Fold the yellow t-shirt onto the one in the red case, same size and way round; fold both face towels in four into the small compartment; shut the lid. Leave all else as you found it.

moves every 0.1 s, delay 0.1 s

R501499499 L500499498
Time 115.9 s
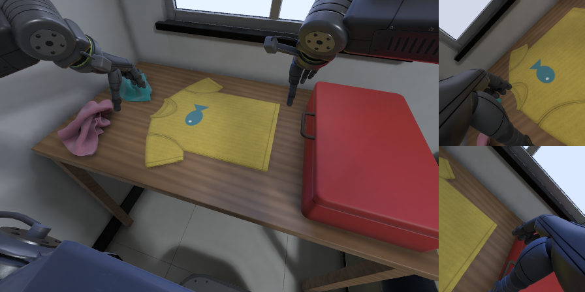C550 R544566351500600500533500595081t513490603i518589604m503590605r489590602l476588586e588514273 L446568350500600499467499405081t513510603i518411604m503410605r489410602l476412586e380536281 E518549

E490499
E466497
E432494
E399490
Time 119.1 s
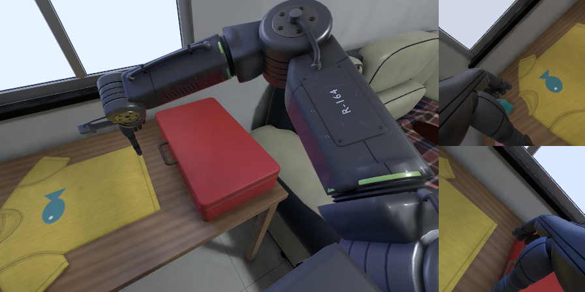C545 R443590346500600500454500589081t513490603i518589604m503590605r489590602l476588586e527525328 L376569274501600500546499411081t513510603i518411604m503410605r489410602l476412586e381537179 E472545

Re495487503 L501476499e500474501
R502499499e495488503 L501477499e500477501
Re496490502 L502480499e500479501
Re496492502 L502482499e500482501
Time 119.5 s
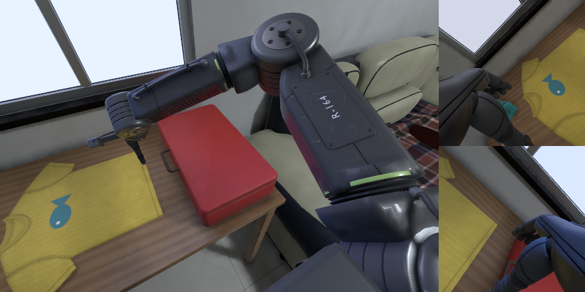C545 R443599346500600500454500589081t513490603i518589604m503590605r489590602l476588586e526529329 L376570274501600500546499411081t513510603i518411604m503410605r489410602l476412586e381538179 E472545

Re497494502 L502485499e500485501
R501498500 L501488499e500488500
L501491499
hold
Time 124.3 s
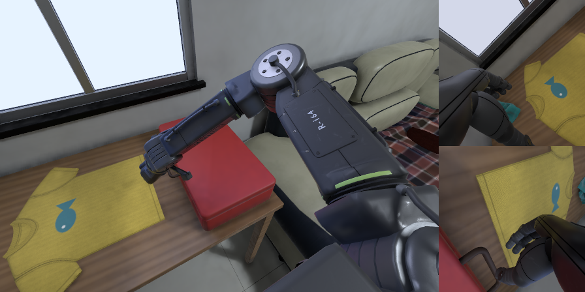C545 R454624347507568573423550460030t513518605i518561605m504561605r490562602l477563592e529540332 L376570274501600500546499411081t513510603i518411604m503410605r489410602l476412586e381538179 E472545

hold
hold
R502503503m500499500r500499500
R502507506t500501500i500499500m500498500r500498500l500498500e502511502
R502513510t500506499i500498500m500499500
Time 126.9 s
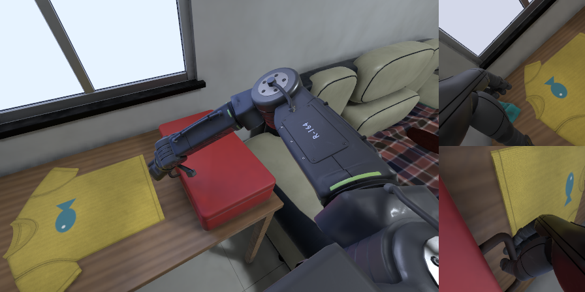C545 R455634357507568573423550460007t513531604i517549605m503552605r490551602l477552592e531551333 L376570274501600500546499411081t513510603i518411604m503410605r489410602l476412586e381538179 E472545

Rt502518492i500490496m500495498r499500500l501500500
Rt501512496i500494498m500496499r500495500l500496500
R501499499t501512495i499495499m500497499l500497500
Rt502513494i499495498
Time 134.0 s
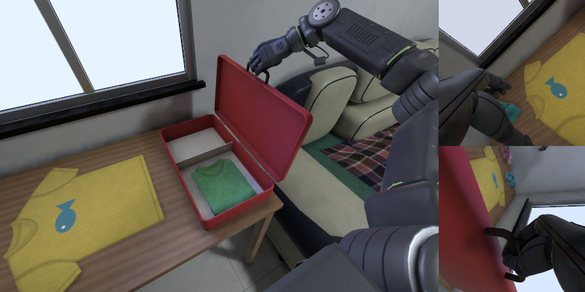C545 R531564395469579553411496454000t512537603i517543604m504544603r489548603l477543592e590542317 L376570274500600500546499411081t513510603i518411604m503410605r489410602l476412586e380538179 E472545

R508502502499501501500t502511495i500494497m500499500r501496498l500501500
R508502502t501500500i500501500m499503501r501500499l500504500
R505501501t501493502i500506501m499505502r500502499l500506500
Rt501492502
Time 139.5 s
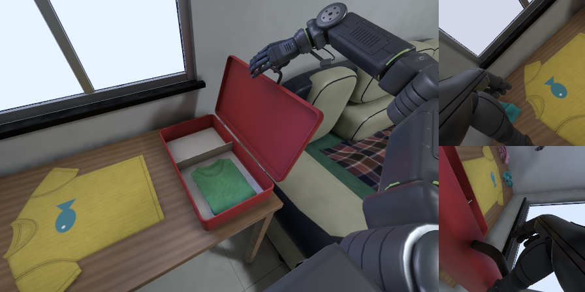C545 R537566399467578553411493455079t513493604i518585605m503584605r489585602l477583588e589543318 L376570274500600500546499411081t513510603i518411604m503410605r489410602l476412586e380538179 E472545

hold
R501494497
R502488494
R503479491
R503472487t500501500
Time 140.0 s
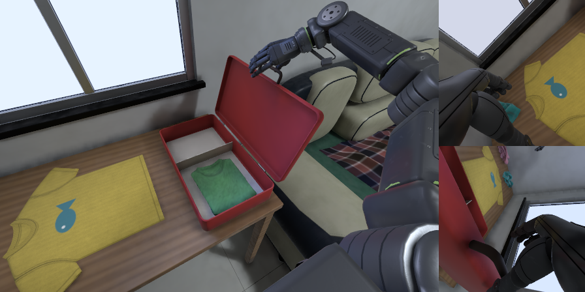C545 R537565398467578553411493455079t513493604i518585605m503585605r489585602l477583589e590543318 L376570274500600500546499411081t513510603i518411604m503410605r489410602l476412586e380538179 E472545

R500467484499501500500
R494466481498502499500t500503500i500497500m500497500r500497500l499500500
R478473476497505498500t500504501i500498501m500499500e505490494
R462482472496507497500t500510502i500495501m500497500r500495500l500498501e503490495
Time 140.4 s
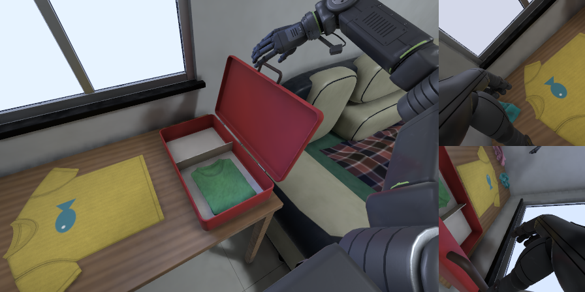C545 R537554394468579552411493456077t513495605i518584605m503585605r489585602l477583589e592541316 L376570274500600500546499411081t513510603i518411604m503410605r489410602l476412586e380538179 E472545

R450491470494510497500t500503500i500496500m500496500e500490497
R445496470493512498500t500503500i500499500m500499500r500497500l500499501
R444501471492514499500t500496499i500503499m500499500r500498500l500498501
R445506473492516499500t500501499i500498499m500495500r500497500l500497501
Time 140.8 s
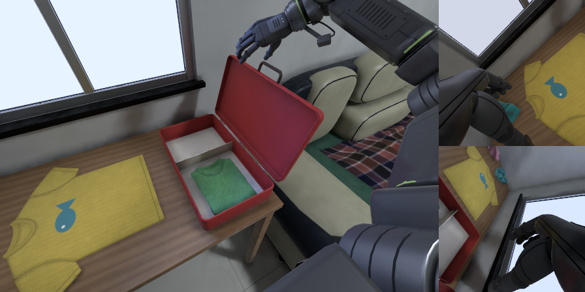C545 R522550385477583550406494466067t513501605i518579606m503581605r489580602l477580590e592537315 L376569274500600500546499411081t513510603i518411604m503410605r489410602l476412586e380538179 E472545

R449512476491518500500i500498499m500495500r500497500l500498501
R454516480490519501500i500497500m500495500r500497500l500498501e486488507
R459519484490520502500m500499500e485487507
R463520486491520503500t500508501i500495501m500497500r500498500e484487507
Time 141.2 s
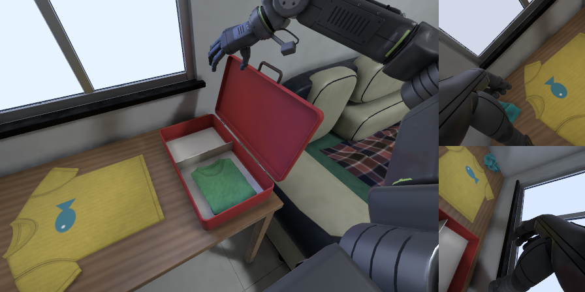C545 R505553376488588545401493487063t513502605i518579605m503576605r489577602l477578591e588533317 L376570274500600500546499411081t513510603i518411604m503410605r489410602l476412586e380538179 E472545

R467522488491520503500t500501500i500499500m499500500r500499500
R470523490491520503500t500507500i500498500m500498500r500499500l500499500
R471524491491520503500t499499500i500501500
R471524491491520503500t499500500i500501500r500499500l500499500
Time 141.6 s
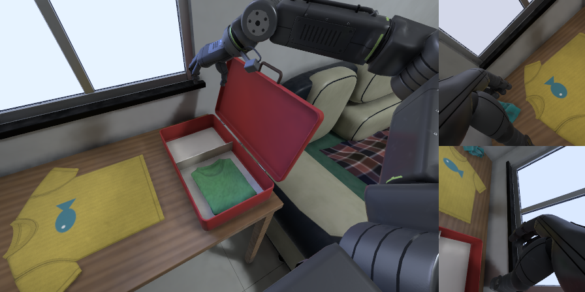C545 R492561372495593537401490513057t513506605i518576606m503575605r489575602l477576591e582529319 L376570274500600500546499411081t513510603i518411604m503410605r489410602l476412586e380538179 E472545

R471524491491520503500t500506500i500497500m500497500
R472524491491520503500t500500499i500500499m500499500r500499500
R472523491491520503500i500497500r500499500e469490509
R472524491491520503500t500497500i500498500m500499500r500498500l500499500e467491509
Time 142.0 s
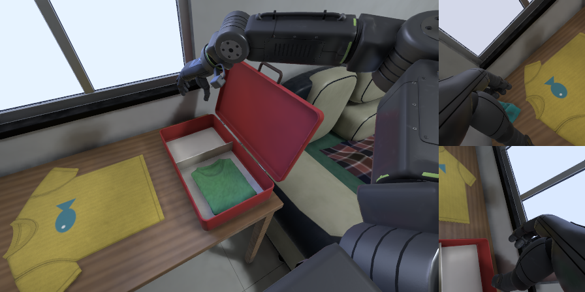C545 R482570370500596527408490537051t513509605i518574606m503572605r489574602l477575591e574526323 L376570274500600500546499411081t513510603i518411604m503410605r489410602l476412586e380538179 E472545

R472523492491520503500i500497500r500499500
R473524492492521503500r500499500
R473523492492521503500t500505500i500500499
R473524492491521503500t500509499i500498500m500498499r500499500l500499500
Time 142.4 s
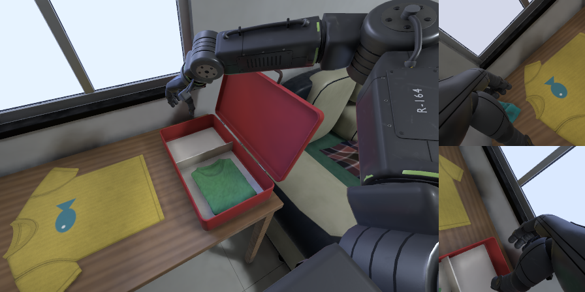C545 R472578367502599516420492559053t513506605i518572605m503572605r489573602l477574591e562524326 L376570274500600500546499411081t513510603i518411604m503410605r489410602l476412586e380538179 E472545

R473523492491520503500t500501500m500499500
R474523492492519503500i500499500r500499500
R478520492493516503500r500499500
R483515494495513502500e474503502
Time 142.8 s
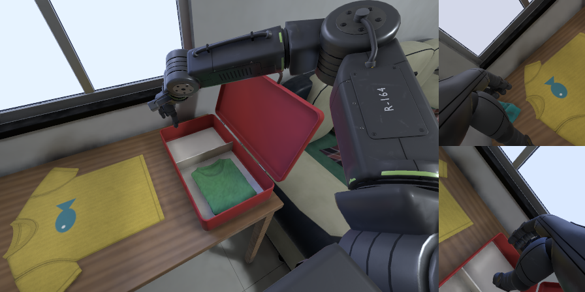C545 R463587364502600505437498578048t513510605i518570605m503571605r489572602l477573591e550525329 L376570274500600500546499411081t513510603i518411604m503410605r489410602l476412586e381538179 E472545

R491508496497508501500
hold
hold
hold
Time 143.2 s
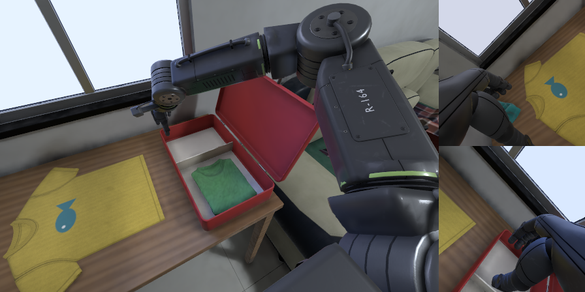C545 R458591362501600500447501585050t513508605i518571605m503571605r489571602l477573591e543526330 L376570274501600500546499411081t513510603i518411604m503410605r489410602l476412586e381538179 E472545

hold
R501500500
B503503500
B510512500
B520524500
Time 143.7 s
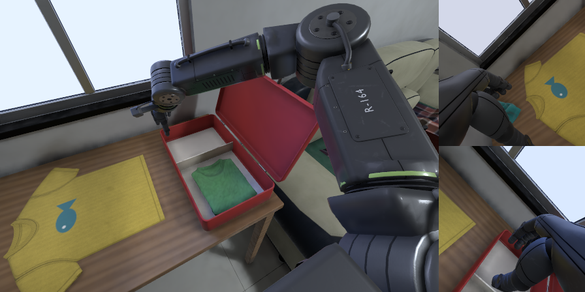C545 R458591362500600500447500585050t513508605i518571605m503571605r489571602l477573591e542526330 L376570274500600500546500411081t513510603i518411604m503410605r489410602l476412586e380538179 E472545

B528535500
B534542500
R496500499500500500500 B536544500
B534541500
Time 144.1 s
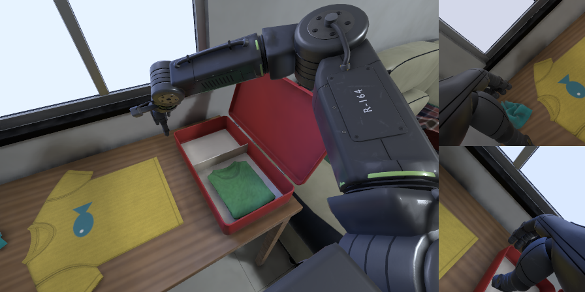C545 R458591363501600500447501585050t513508605i518571605m503571605r489571602l477573591e545526329 L376570275501600500546499411081t513510603i518411604m503410605r489410602l476412586e383538179 E472545

B528534500
B518522500
R506498499
hold
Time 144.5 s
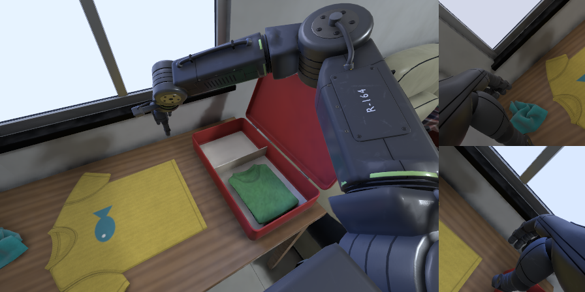C546 R459591362500600500447500585050t513508605i518571605m503571605r489571602l477573591e547526329 L377570274501600499546499411081t513510603i518411604m503410605r489410602l476412586e383538178 E472545

hold
hold
hold
hold
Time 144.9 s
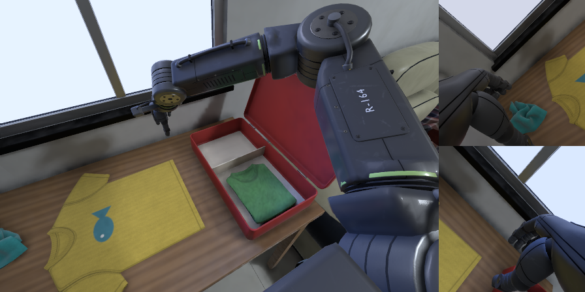C545 R458591362500600500447500584050t513508605i518571605m503571605r489571602l477573591e542526330 L376569274500600500546500411081t513510603i518411604m503410605r489410602l476412586e380538179 E472545

hold
hold
hold
hold
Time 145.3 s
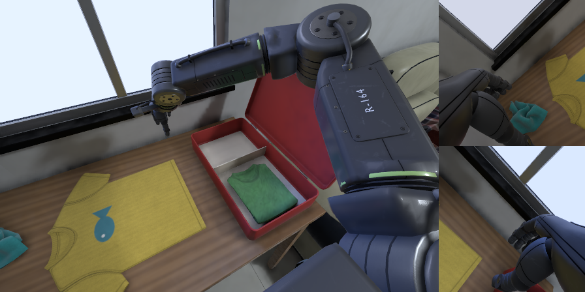C545 R458591362500600500447500585050t513508605i518571605m503571605r489571602l477573591e543526330 L376570274501600500546499411081t513510603i518411604m503410605r489410602l476412586e381538179 E472545

hold
hold
E510504
E535512
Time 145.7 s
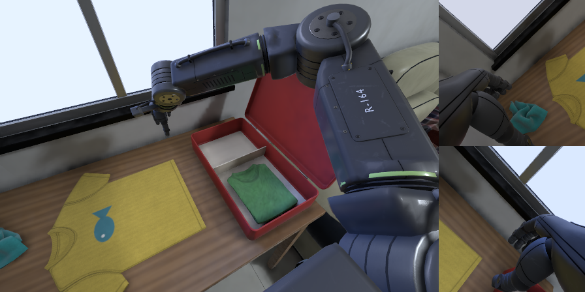C545 R458591362500600500447500585050t513508605i518571605m503571605r489571602l477573591e543526330 L376570274501600500546499411081t513510603i518411604m503410605r489410602l476412586e381538179 E472545

E569524
E600534
E617540
E613539
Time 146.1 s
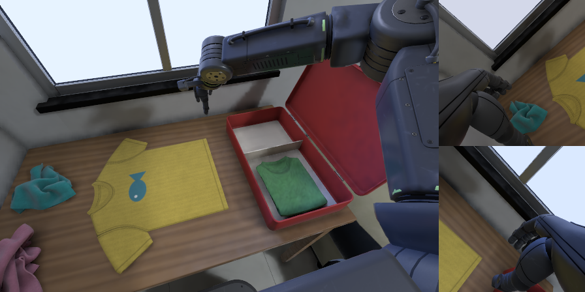C551 R496589370500600500472500596050t513508605i518571605m503571605r489571602l477573591e569524315 L393568308500600499519499402081t513510603i518411604m503410605r489410602l476412586e371536215 E488551

E590531
E555519
hold
hold
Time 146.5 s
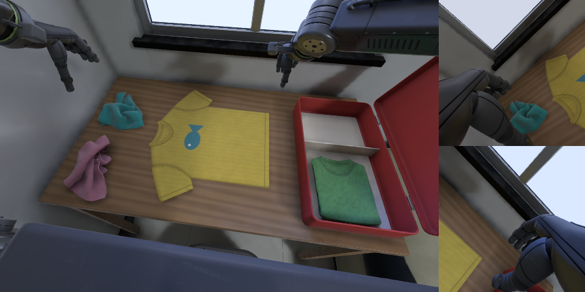C558 R546587363500600500508500600050t513508605i518571605m503571605r489571602l477573591e594522286 L427566342500600499483499401081t513510603i518411604m503410605r489410602l476412586e374534263 E509558

hold
hold
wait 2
R501505499 L503507503t500498500i500501500m500501500r500501500l500501500
R501511500 L507517509t500492502i500504501m500502500r500504500l500502501
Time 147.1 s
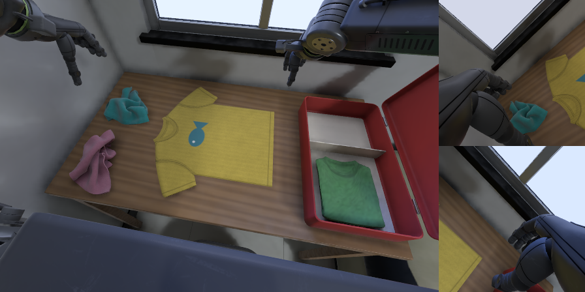C559 R548587362500600500510500600050t513508605i518571605m503571605r489571602l477573591e595522284 L429566343500600499481499402081t513510603i518411604m503410605r489410602l476412586e374534265 E510558

R501521501500501500500 L511530517t500496501m500503500r500503500
R501527502500502500500 L515539523t500498501i500503501r500502500
R501532503 L517545527t500498500i500502500m500501500r500503500l500502501
R500533503500502500500e494517510 L518548529t500490501i500505501m500502500r500505500l500504502
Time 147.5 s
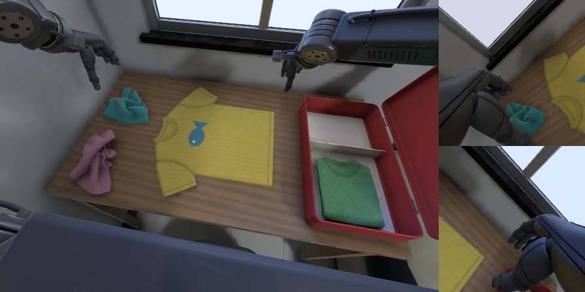C559 R548594363500600500511500599050t513508605i518571605m503571605r489571602l477573591e595525286 L433576350500600499482499402079t513506605i518415605m503413605r490413602l476414587e377526270 E510558

R500533502e493516510 L519548528t500498500i500503500m500505500l500501501
R500533502501502500500e494518509 L519548528t500491501i500505501m500504500r500504500l500504502
R500533502501502500500e493518509 L519548528t500502499i500500499m500502500r500502500l501500500
R500533502 L519548528t500499499i500503499m500505500r500504500l500502501
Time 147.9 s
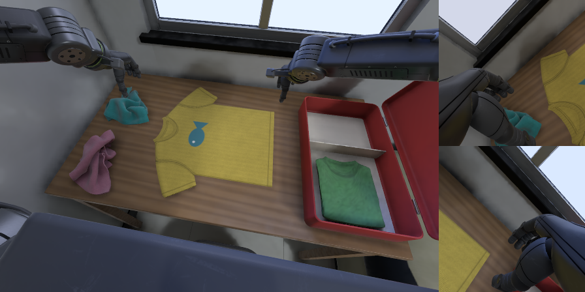C559 R548606364500600500513500599050t513508605i518571605m503571605r489571602l477573591e593531289 L439593360500600499482499402067t513498606i518420606m503417605r490419602l476418589e386520283 E510558

R500532502500502500500 L519548528t500501499m500505500
R501532502 L518548528t500497500i500505500m500505500r500505500l500503502
R501533502500502500500 L518548528i500503500m500501500
R500533502 L518548528t500487500i500508501m500503500r500505500l501507503
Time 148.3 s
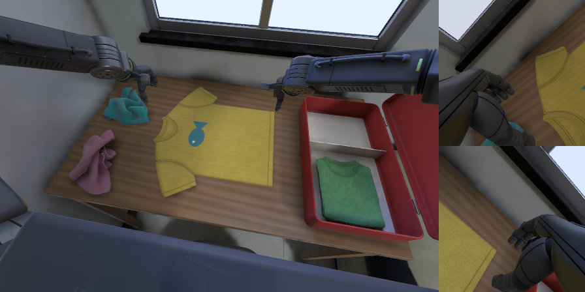C559 R548617366500600499515501599050t513508605i518571605m503571605r489571602l477573591e590537292 L445610370500600499482498402062t513498605i518424605m503422605r490423602l476419590e397523299 E510558

R500533502501502500500 L518548528t500499500i500503500r500502500l500502501e546518539
R500532502501502500500 L516543525t500498500i500503500m500505500r500503500l500504501e562505539
R500532502 L510527516m500502500r500502500e554495528
R501529501 L505511507t500490499i500504500m500502500e531497514
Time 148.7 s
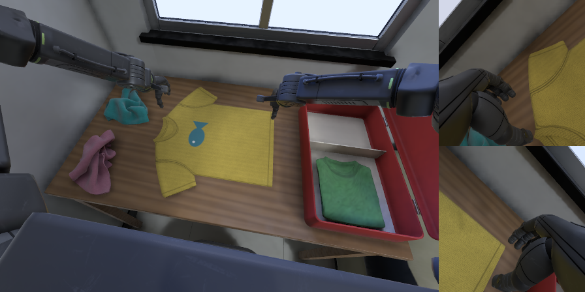C559 R548629367500600500518500598050t513508605i518571605m503571605r489571602l477573591e588546294 L451626379500600499482499402053t513493605i518429605m503426605r490427602l477425592e412529312 E510558

R501520500 Lt500500499i500501500m500502500l500501500e510499504
R499509499501501500500 L499499499501500500500t500495500i500504500m500504500
Lt500505500i500498500m500502500
hold
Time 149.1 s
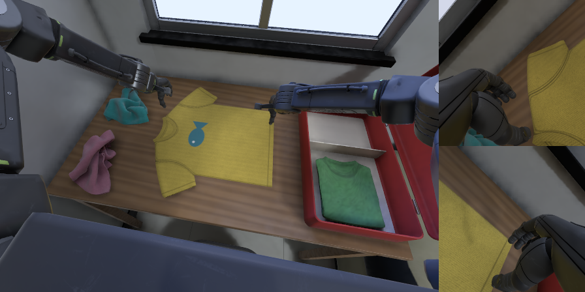C559 R548636367500600500518500598050t513508605i518571605m503571605r489571602l477573591e586551295 L451628381500600500482500402046t513489604i518432605m504429605r490428602l477427592e419528315 E510558

R501499499500500500500
hold
hold
L500499498
hold
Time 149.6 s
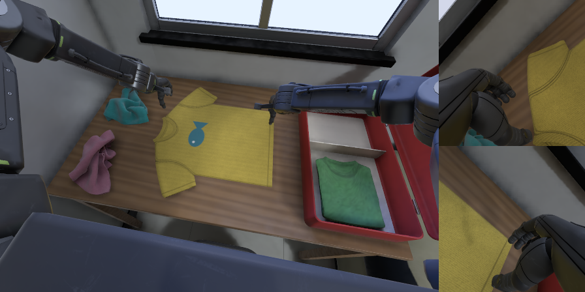C559 R548636367500600500518500598050t513508605i518571605m503571605r489571602l477573591e586551295 L451628381500600500482500402051t513492604i518429605m504429605r490428602l477427592e419528315 E510558

R501499499
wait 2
L495495490r500501500
L489490481e477495487
L481482468
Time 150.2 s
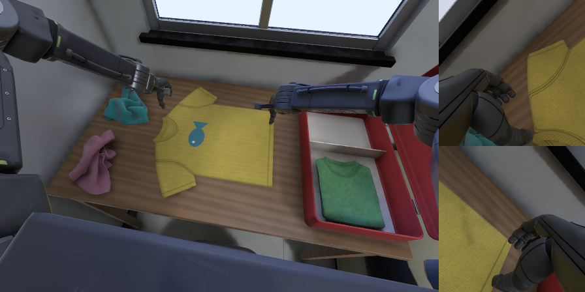C559 R548636367500600500518500598050t513508605i518571605m503571605r489571602l477573591e586551295 L450627379500600500482500402051t513492604i518429605m504429605r490429602l477427592e418528314 E510558

R500499498 L475476458
L472473452
L471473450
L471473450
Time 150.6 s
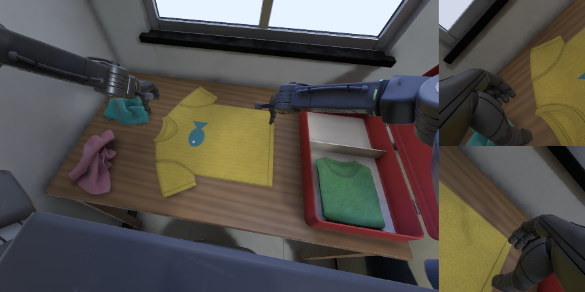C559 R548636367500600500518500598050t513508605i518571605m503571605r489571602l477573591e586551295 L442619366500600501482501402051t513493604i518429605m504429605r490429602l477427592e403523304 E510558

L471473450e469479452
L471473449e474474448
L471473450e482473449
L475477457e490474456
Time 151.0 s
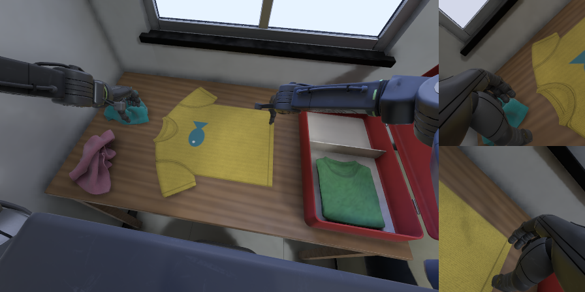C559 R548636367500600500518500598050t513508605i518571605m503571605r489571602l477573591e586551295 L432610349501600501481501402051t513493604i518429605m504429605r490429602l477427592e390517287 E510558

L481482467e497477466
L489489480e502484482
Le503490493
L498498496
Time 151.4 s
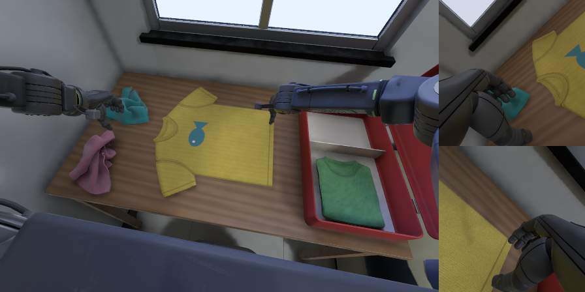C559 R548636368500600500518500598050t513508605i518571605m503571605r489571602l477573591e586551296 L426604339501600501481501402051t513493604i518429605m504429605r490429602l477427592e386510273 E510558

hold
hold
hold
R501499499 L500499499e493510497
Le483523490
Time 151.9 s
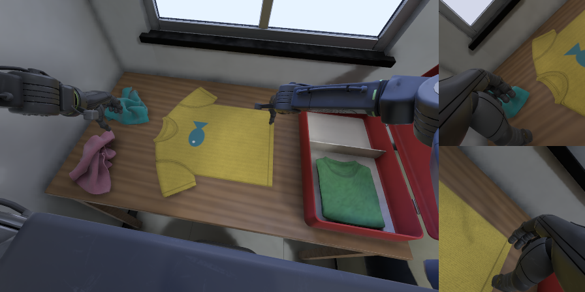C559 R548636368500600500518500598050t513508605i518571605m503571605r489571602l477573591e586551296 L425604339500600500481500402051t513493604i518429605m504429605r490429602l477427592e387509272 E510558

Le476537485
Le474544482
L500499498501500500500e476547481
Le480547483
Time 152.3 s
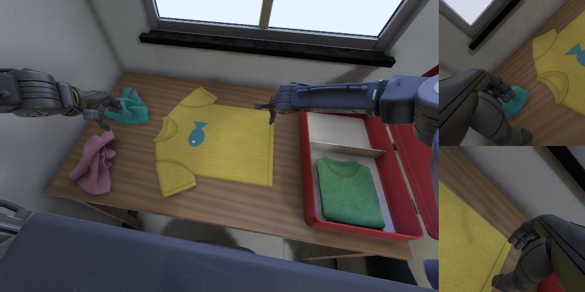C559 R548636368500600500518500598050t513508605i518571605m503571605r489571602l477573591e586551296 L425604339500600500481500402051t513493604i518429605m504429605r490429602l477427592e380519267 E510558

Le485544487
Le489539490
Le493533494
Le495528495
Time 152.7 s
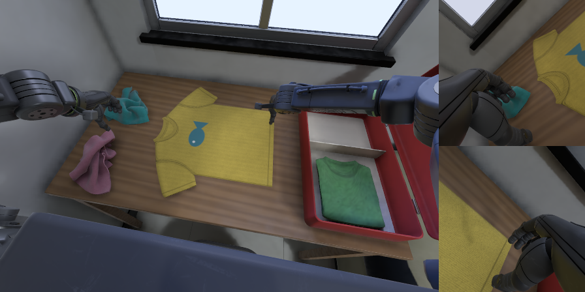C559 R548636368500600500518500598050t513508605i518571605m503571605r489571602l477573591e586551296 L425604339501600501481501402051t513493604i518429605m504429605r490429602l477427592e374533262 E510558

Le496523496
hold
Le499516500
Le498517500
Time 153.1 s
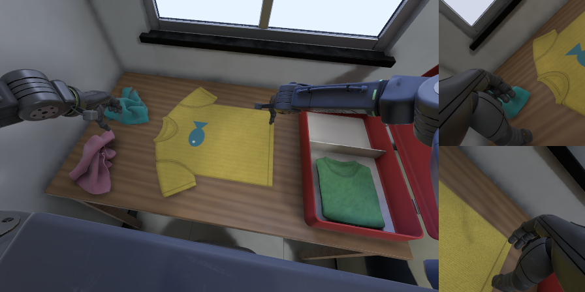C559 R548636368500600500518500598050t513508605i518571605m503571605r489571602l477573591e586551296 L425604339500600500481501402051t513493604i518429605m504429605r490429602l477427592e372541260 E510558

hold
L501499499e499512501
hold
hold
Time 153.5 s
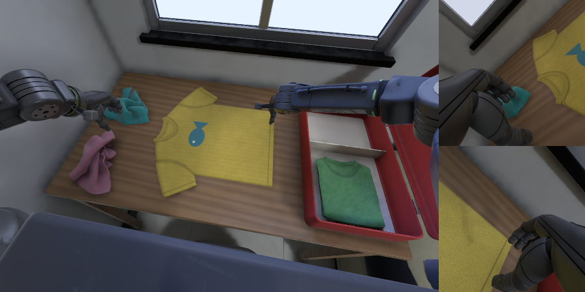C559 R548636368500600500518500598050t513508605i518571605m503571605r489571602l477573591e586551296 L425604339500600500481500402051t513493604i518429605m504429605r490429602l477427592e372545259 E510558

L501499499
hold
hold
L505504506
R501501499 L511511515
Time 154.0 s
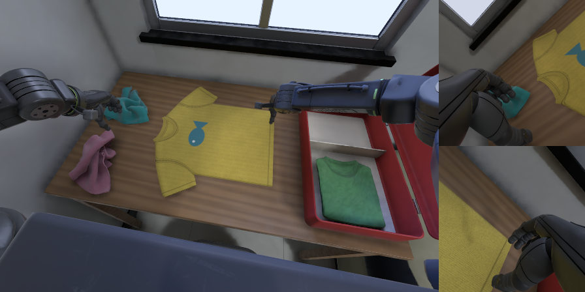C559 R548635368500600500518500598050t513508605i518571605m503571605r489571602l477573591e586551296 L425604339500600500481500402051t513493604i518429605m504429605r490429602l477427592e372546259 E510558

R501502499 L518520526
R501503499 L523526535
R500503499 L526529539
R500503499 L527530541
